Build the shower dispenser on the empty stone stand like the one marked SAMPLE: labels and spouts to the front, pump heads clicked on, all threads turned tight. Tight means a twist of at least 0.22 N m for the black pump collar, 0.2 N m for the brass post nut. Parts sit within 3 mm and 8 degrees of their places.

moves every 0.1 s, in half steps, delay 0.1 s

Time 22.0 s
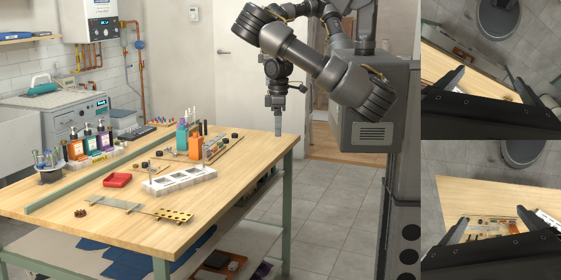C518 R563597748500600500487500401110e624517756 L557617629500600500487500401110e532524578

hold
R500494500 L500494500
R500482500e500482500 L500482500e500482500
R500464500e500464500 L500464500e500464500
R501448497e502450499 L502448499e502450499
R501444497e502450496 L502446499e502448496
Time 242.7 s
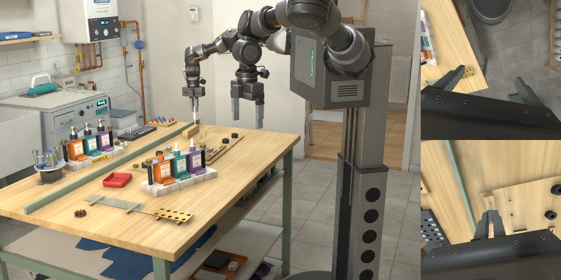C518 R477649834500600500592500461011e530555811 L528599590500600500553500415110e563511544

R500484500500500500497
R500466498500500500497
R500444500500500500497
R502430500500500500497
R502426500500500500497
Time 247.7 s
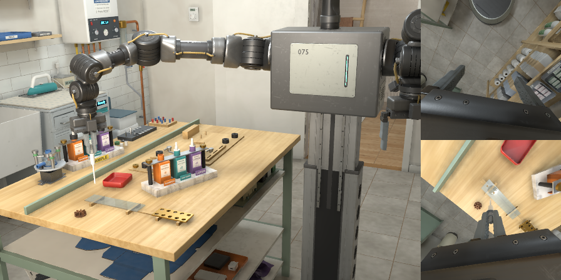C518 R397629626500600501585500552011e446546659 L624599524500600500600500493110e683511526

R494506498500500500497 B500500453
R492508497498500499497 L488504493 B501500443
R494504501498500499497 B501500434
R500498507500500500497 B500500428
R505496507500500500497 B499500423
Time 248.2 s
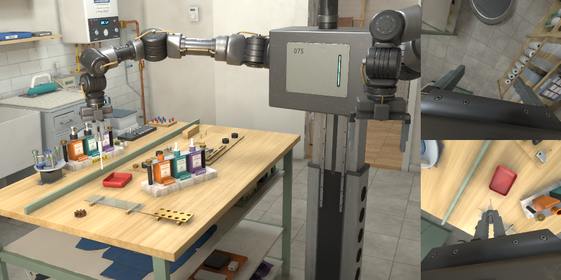C518 R395630658500600500592500539011e450546688 L604600523500600500598500478110e659511515

R505496503500500500497 B499500421
R502498501500500500497 B500500423
R499500497500500500497 B501500426
R499500498500500500497 B500500430
R500500498500500500497 B500500439
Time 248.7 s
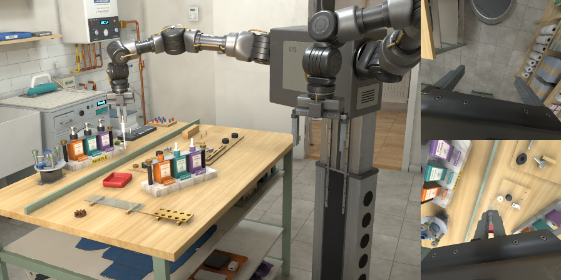C518 R406629718500600500599500512011e467546730 L569599530500600499588500452110e618511506

R502498500500500500497 L504498501 B500500448
R502498498500500500497 B500500460
R500498496502500500497 B500500472
R498498494502500500497 B500500486
R497498492500500500497 L502502494
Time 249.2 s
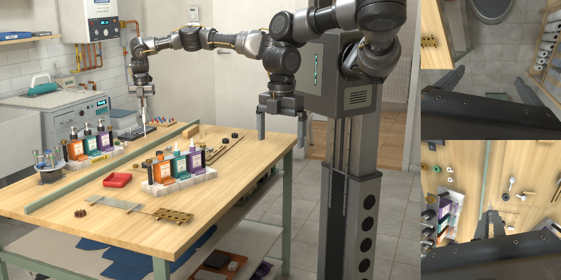C518 R423629756500600500600500492011e482546753 L546599539500600499577499436110e593511506

R498498494500500500497
R502498498500500500497
R502498502500500500497
R500500502500500500497
R500500500500500500497
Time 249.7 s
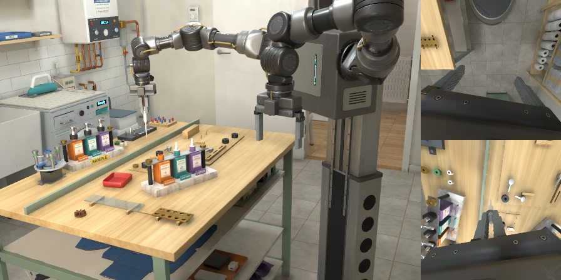C518 R424629757500600500600500490011e483546753 L545599539500600500576500435110e592511506

R500500500500500500497 L500500500
R500500500500500500497
R502500500500500500497
R502500500500500500497
R500500500500500500497
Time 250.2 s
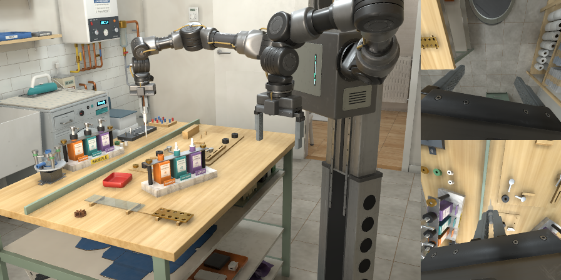C518 R424629757500600500600500491011e483546753 L545599539500600500576500435110e592511506

R502494492500500500497
R505486476500500500497
R513476451500500500497
R522470423500500500497
R530466402500502500497e510476509
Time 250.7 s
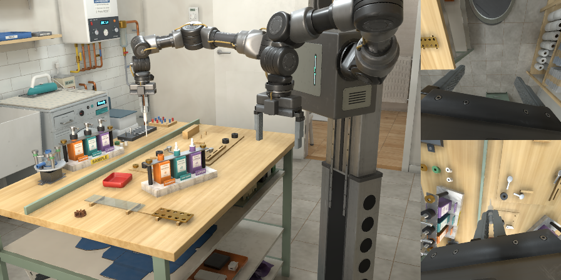C518 R425627753500600500600500490011e484544755 L545599540500600499576500435110e592511506

R532470388500502500497e504470498
R533474378500502500497e495468484
R535478376498502498497e488466471
R535480378498502498497e484472465
R535478376498502498497e481468455
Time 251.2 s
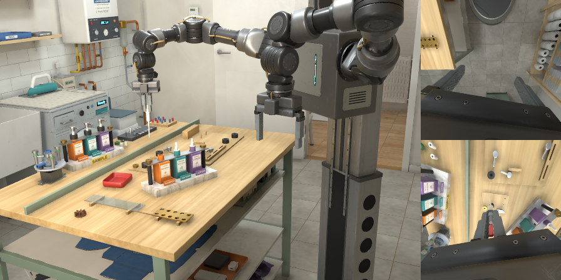C518 R432620726500600500599500489011e484537753 L545599540500600499576500435110e592511506

R535478378500500500497e477468447
R535478378500500500497e475466438
R535480378498502500497e476474435
R535480376498502498497e476474427
R533480378498502498497e479466417
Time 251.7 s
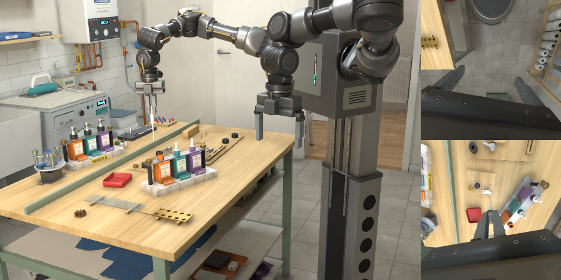C518 R441615695500600500599500488011e479530740 L545599540500600499576500435110e592511506

R533482378500500500497e481466411
R532494388500500500497e483480415
R530508400500500500497
R520516429498502498497
R513518457498502500497
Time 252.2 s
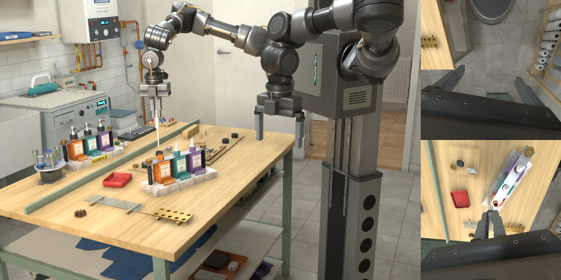C518 R449612667500600501599500487011e474524719 L545599539500600500576500435110e592511506

R505514480498500500497
R502508494500500500497
R500502500500500500497
R500500500500500500497
R500498500500500500497
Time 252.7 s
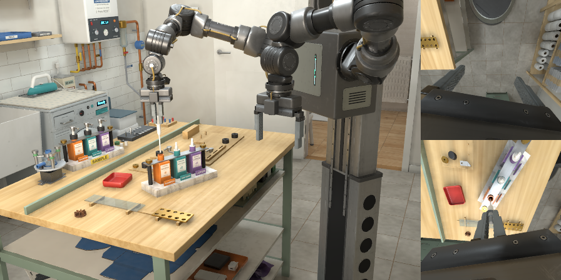C518 R451615661500600500599500486011e472526714 L545599540500600499576500435110e592511506

R500500500500500500497
R500504500498500500497
R500510500498500500497
R500520500498500500497
R500532498498500498497
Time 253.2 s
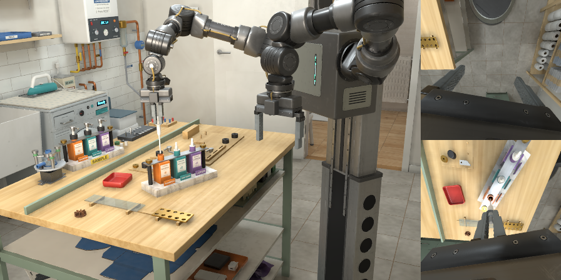C518 R451616660500600499599500486011e472527714 L545599540500600500576500435110e592511506

R500542498500500498497
R500546498500500500497
R500548500500500502497
R502548500500500500497
R500548502500500500497e494522494
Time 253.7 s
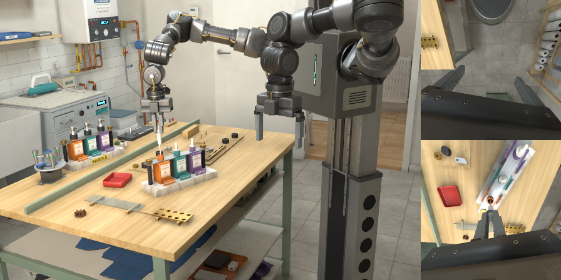C518 R451626660501600499599499486011e470533713 L545599539500600500576500435110e592511506

R500546500500500500497
R500540500500500500497
R502532500500500500497
R500518500500500500497
R500510500500500500497
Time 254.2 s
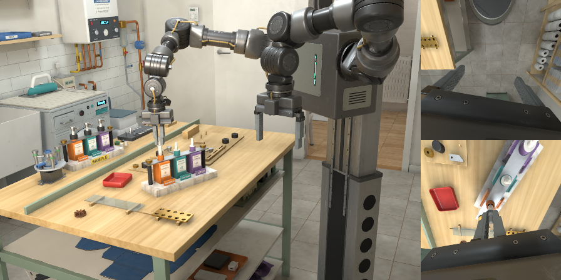C518 R451637660501600499599499486011e469539712 L545599539500600500576500435110e592511506

R500502500498500502497
R502500500500500502497
R500498500500500500497
R500498500500500500497
R500500500500500500497
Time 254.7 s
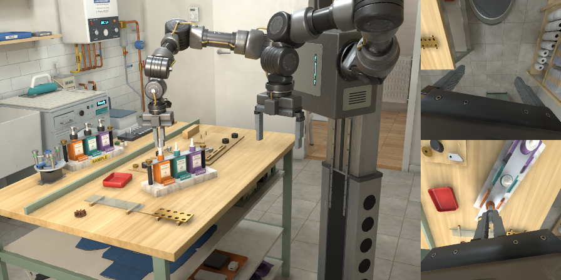C518 R451638660501600499599499486011e469540712 L545599540500600499576500435110e592511506

R500504500500500500497
R500508500500500500497
R502518500500500500497
R502528500500500500497
R500532500500500500497
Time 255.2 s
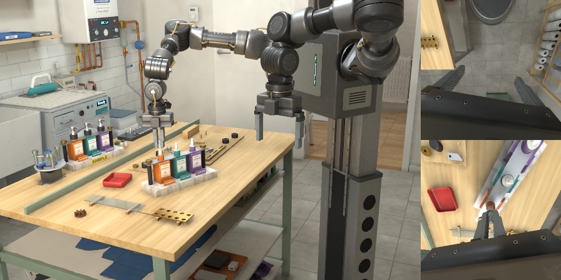C518 R451640660501600499599499486011e469541711 L545599540500600500576500435110e592511506

R498528500500500500497
R500520500500500500497
R502512500500500500497
R500504500500500500497
hold
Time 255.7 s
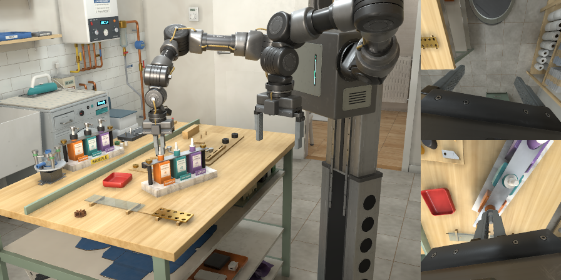C518 R451646660501600499599499486011e468545710 L545599540500600500576500435110e592511506

hold
R500500500500500500513
hold
hold
hold
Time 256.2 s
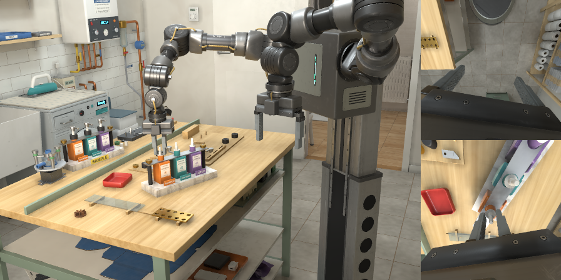C518 R451646660501600499599499486024e468545710 L545599540500600500576500435110e592511506

hold
R502494500
R502484500
R500466502
R500448502500498500526
R497440514500492500500e509454519
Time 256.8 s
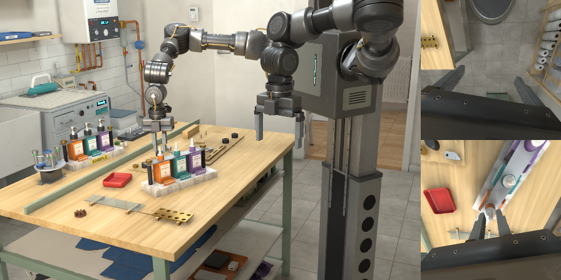C518 R451641660501600499599499486024e468543711 L545599539500600500576500435110e592511506

R496446530500482500500
R493468558500466500500
R489494586500450500500
R486520607500438500500e515520585
R481534617500432500500e519532591
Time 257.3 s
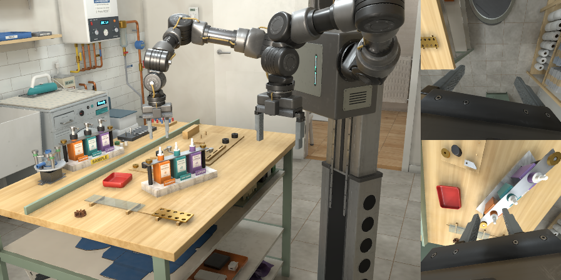C518 R449633673501600499599499514050e471536721 L545599539500600500576500435110e592511506

R481540623500428500500e523544591
R483540623500426502500e529540590
R483540623502424502500e531536582
R483540621502426502500e534534576
R483542621500426502500e534540566
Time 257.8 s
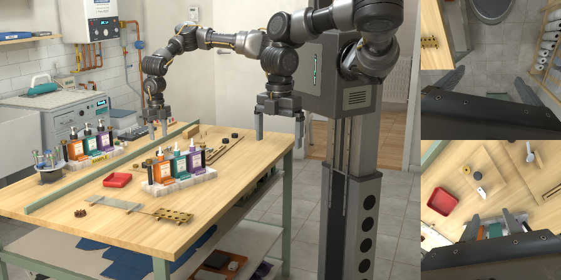C518 R444643703501600500572500569050e477545743 L545599540500600500576500435110e592511506

R483546621500426502500e536538566
R483556621500426500500e531540552 Le500498500
R483566623500426502500e528538540
R483572615500430502500e518540527
R484568601500438502500e511538515
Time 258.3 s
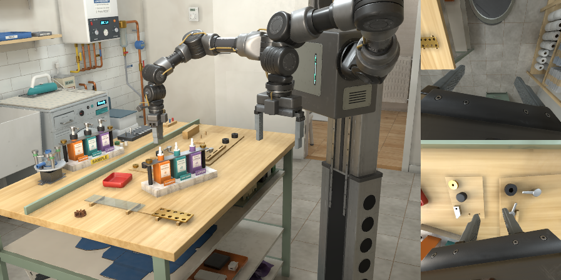C518 R440657734501600499518500598050e485554758 L545599540500600499576500435110e592510506

R490554574500452502500
R493536548500468502500
R497518524502484502500
hold
hold
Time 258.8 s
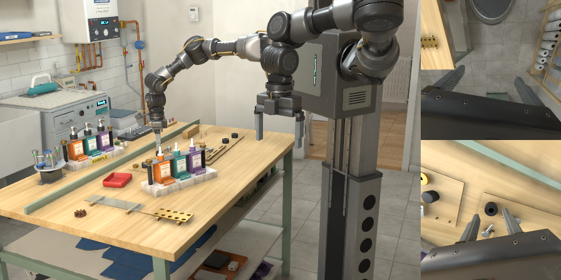C518 R438667748500600500487500599050e487561759 L545599540500600499576500435110e592511506

R500500500500500500500
hold
hold
R500506498
R502514498
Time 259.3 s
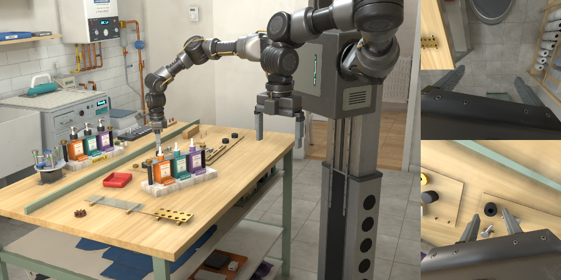C518 R438667748500600500487500599050e487561759 L545599540500600499576500435110e592511506

R502526498
R500536500
R500538500
R500534502
R500522500
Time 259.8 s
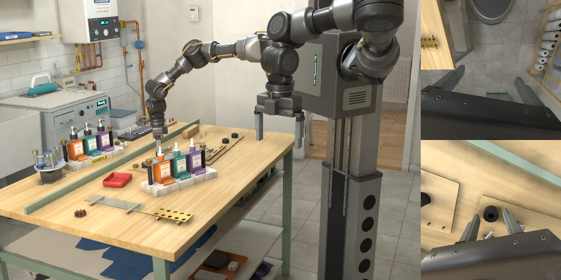C518 R438675748500600500487500599050e485565757 L545599540500600500576500435110e592511506

R500512498500500500460
R502502498500500500460
R502500500500500500460
R500498502500500500467
hold
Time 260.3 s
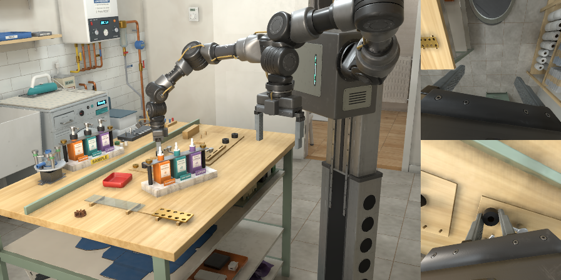C518 R438677748500600500487500599033e485567756 L545599539500600500576500435110e592511506

R500500500
hold
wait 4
R500488500
R500474500
R500450496500496500500
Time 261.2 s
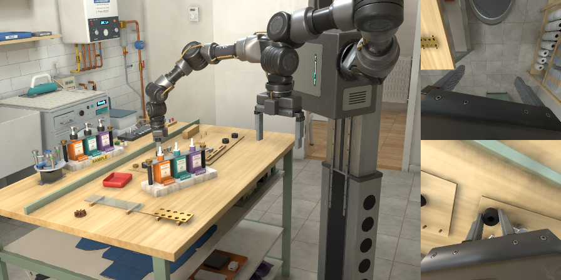C518 R438677748500600500487500599032e485566756 L545599540500600500576500435110e592511506

R503432486500490500500
R506418462500472500500
R510414434500450500500
R513420405500424498500
R517428383500408498500
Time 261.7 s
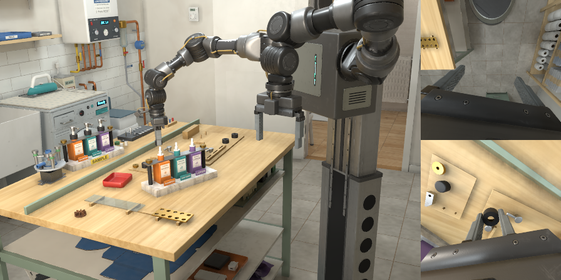C518 R439660741500600500469500595032e487557760 L545599540500600499576500435110e592511506

R519440371500398498500
R520448369500396500500
R520452369500396500500e462460434
R520452369500396500500
R520452369498398498500
